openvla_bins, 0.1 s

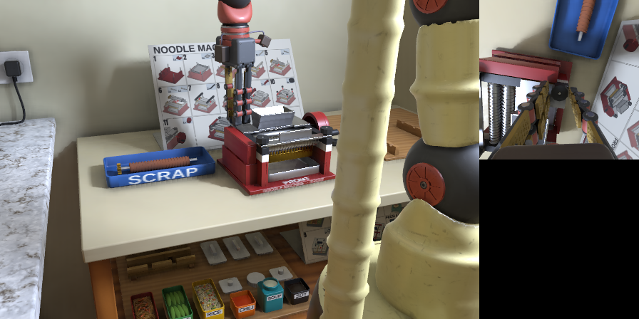R -8 -109 1050, 1 93 37, -57 -30 76, 33. Camera 432, 0 -92 -38

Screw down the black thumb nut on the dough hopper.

128 128 128 128 124 126 41
